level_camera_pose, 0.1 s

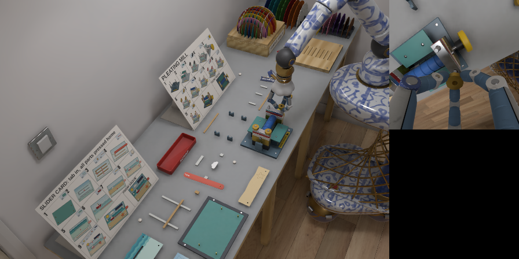R 263 1143 1159, 1 100 0, 100 -1 -5, 22, tips 0 -18 145, 17 10 146, -16 11 146. Base. Camera 1290, -7 73 68, 100 9 0
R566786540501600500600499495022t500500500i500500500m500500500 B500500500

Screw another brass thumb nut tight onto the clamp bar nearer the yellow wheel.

R566787540501600500600499494007t500509496i489493494m511493495
